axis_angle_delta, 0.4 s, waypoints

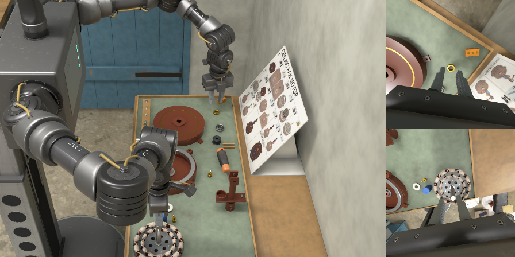R 380 -328 185, 1 0 -100, 2 -100 0, 28. L 589 306 73, -1 0 -100, 96 27 -1, 28. Base. Camera 405 -1148 1294, 5 73 -69, 100 -4 4

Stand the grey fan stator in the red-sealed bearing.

right position: -0.5 -0.6 -0.1; rotation: -0.04 -0.01 -1.00 1.0
left position: 0.5 -1.0 0.1; rotation: 0.06 -0.26 -0.96 0.9
base: 0.0 0.0 0.1
